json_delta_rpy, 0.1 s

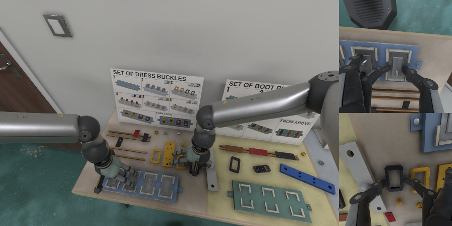R 426 -132 23, 1 1 -100, 28 96 1, 38, tips 0 -29 145, 23 102 129, 0 27 147, -23 100 131. L 389 209 32, 1 0 -100, 21 98 0, 23, tips 0 23 145, 23 -78 145, 0 -18 147, -23 -78 145. Base. Head -3 49. Camera 133 -4 711, 66 -3 -75, -5 -100 0

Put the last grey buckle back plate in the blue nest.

{"right": {"grip": 0.27, "thumb": {"thumb_x": 0.0, "thumb_y": 3.3, "thumb_z": 0.1}, "middle": {"middle_x": 0.0, "middle_y": -3.0, "middle_z": -0.1}}, "left": {"grip": 0.06, "index": {"index_x": 0.0, "index_y": -1.6, "index_z": -1.3}, "middle": {"middle_x": 0.0, "middle_y": -1.6, "middle_z": 0.5}, "ring": {"ring_x": 0.0, "ring_y": -2.5, "ring_z": -1.2}}}
